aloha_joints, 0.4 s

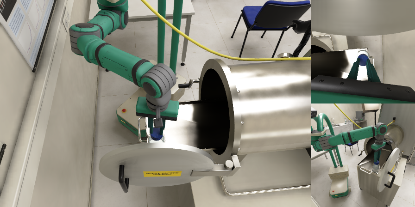R joints -28 112 -92 60 -70 101 58, 442 595 154, 1 -2 -100, 51 -86 2, 25. Camera 737 833 861, -45 -37 -82, -63 78 0
[-0.485, 1.963, -1.598, 1.048, -1.228, 1.758, 1.015, 0.20]

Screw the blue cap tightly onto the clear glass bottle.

[-0.486, 1.958, -1.658, 1.074, -1.242, 1.719, 1.350, 0.19]
